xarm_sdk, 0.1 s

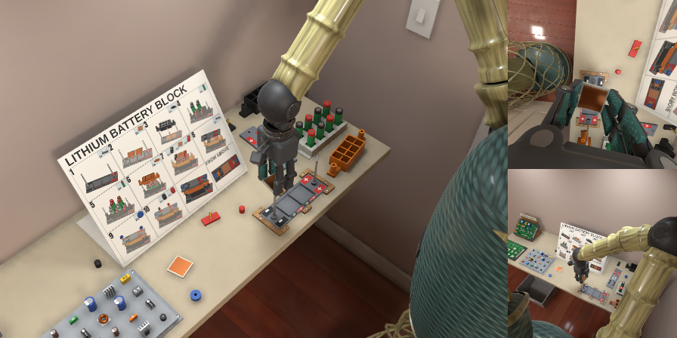R 542 -82 1015, 0 0 -100, 87 -49 0, 45. Camera 238 683 1964, 28 -60 -75, -91 -42 0
arm.set_servo_cartesian([541.6, -81.8, 1014.8, -179.9, -0.3, 60.9])
arm.set_gripper_position(340)

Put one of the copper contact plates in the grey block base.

arm.set_servo_cartesian([530.3, -123.9, 1004.6, -180.0, 0.4, 68.4])
arm.set_gripper_position(262)
